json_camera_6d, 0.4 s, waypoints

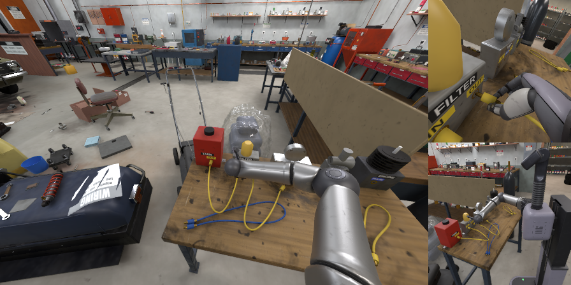R 188 145 701, 10 29 95, 98 11 -14, 4, tips 12 27 104, 13 50 105, 6 37 53, -8 36 47. Base. Camera 614, 0 -77 -64
{"arm": {"position": [0.188, 0.145, 0.701], "rotation": [0.145, -0.952, 0.270, 0.984, 0.111, -0.136], "gripper": 0.004, "thumb": [0.012, 0.027, 0.104], "index": [0.013, 0.050, 0.105], "middle": [0.006, 0.037, 0.053], "ring": [-0.008, 0.036, 0.047]}, "base": [0.000, 0.000, 0.000]}

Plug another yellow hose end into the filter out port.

{"arm": {"position": [0.189, 0.141, 0.704], "rotation": [0.144, -0.952, 0.271, 0.985, 0.111, -0.136], "gripper": 0.000, "thumb": [0.017, 0.056, 0.091], "index": [0.019, 0.022, 0.090], "middle": [0.006, 0.037, 0.053], "ring": [-0.008, 0.036, 0.046]}, "base": [0.000, 0.000, 0.000]}
